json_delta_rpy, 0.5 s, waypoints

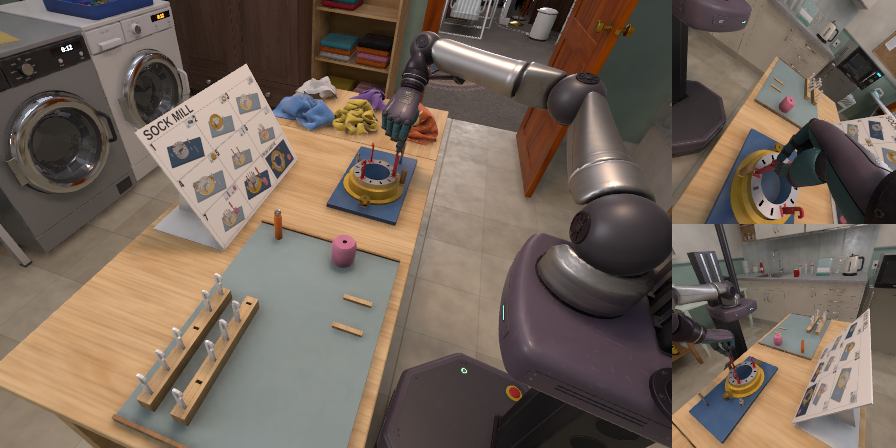R 462 -304 158, 0 5 -100, 2 100 5, 0, tips 15 40 124, 17 55 125, 7 45 62, -10 42 56, -22 42 51. Base. Camera 286 516 624, 28 -69 -67, -90 -43 7

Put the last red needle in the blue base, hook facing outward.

{"arm": {"position": {"x": 0.1, "y": 0.1, "z": -10.4}, "rotation": {"roll": -0.1, "pitch": -0.3, "yaw": 0.3}, "thumb": {"thumb_x": 1.7, "thumb_y": 9.7, "thumb_z": -3.1}, "index": {"index_x": 1.3, "index_y": -9.2, "index_z": -3.3}, "middle": {"middle_x": 0.0, "middle_y": -0.4, "middle_z": 0.1}, "ring": {"ring_x": -0.5, "ring_y": -0.5, "ring_z": 0.7}, "little": {"little_x": 0.4, "little_y": 0.0, "little_z": -0.2}}}
